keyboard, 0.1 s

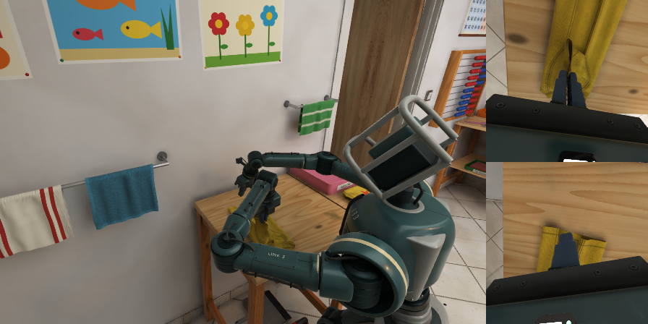R 0 675 1080, -28 93 24, 62 -2 78, 0. L 86 653 858, 0 97 25, 87 -12 48, 4. Base. Camera 762, 0 43 90, 100 -1 0

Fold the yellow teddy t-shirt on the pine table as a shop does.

L> z2
